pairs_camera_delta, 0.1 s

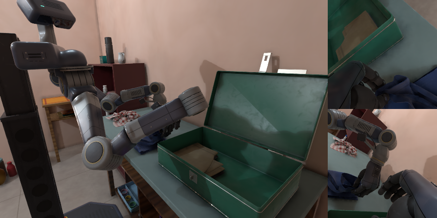R 46 51 702, -3 72 69, -13 -69 71, 41, tips 15 19 124, 21 75 126, 4 75 125, -13 75 122, -28 77 110. L -11 130 898, -15 85 50, -59 -49 64, 0, tips 16 -44 122, 21 -58 125, 5 -56 125, -12 -51 122, -27 -54 109. Base. Camera 450, -3 -96 -28

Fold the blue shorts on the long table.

R: position x=+0 y=+0 z=+0 grip=+1 thumb thumb_x=+0 thumb_y=+0 thumb_z=+0 index index_x=+0 index_y=+0 index_z=+0 middle middle_x=+0 middle_y=+0 middle_z=+0 ring ring_x=+0 ring_y=+0 ring_z=+0 little little_x=+0 little_y=+0 little_z=+0 | L: position x=+6 y=+12 z=-4 rotation rx=+0.9 ry=-0.2 rz=+0.7 thumb thumb_x=+2 thumb_y=-22 thumb_z=-11 index index_x=-1 index_y=+17 index_z=-7 middle middle_x=+0 middle_y=+7 middle_z=-3 ring ring_x=+0 ring_y=+0 ring_z=+0 little little_x=+0 little_y=+0 little_z=+0 | base forward=+0 left=+0 turn_left=+0.0
